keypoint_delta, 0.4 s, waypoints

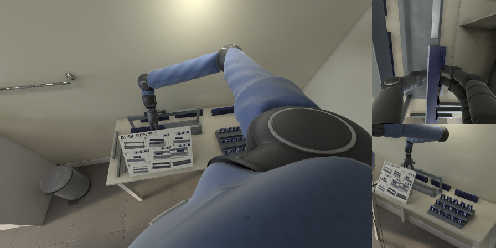R -216 819 605, -2 100 -3, 17 -3 -99, 27, tips 0 -24 175, 15 25 178, -15 25 178. Base. Head -41 52. Camera 954, 0 79 61, 100 0 0

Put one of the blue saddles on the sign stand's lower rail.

R500508500503499486498500515t500532485i500472489m500473489 B500500500 E501500
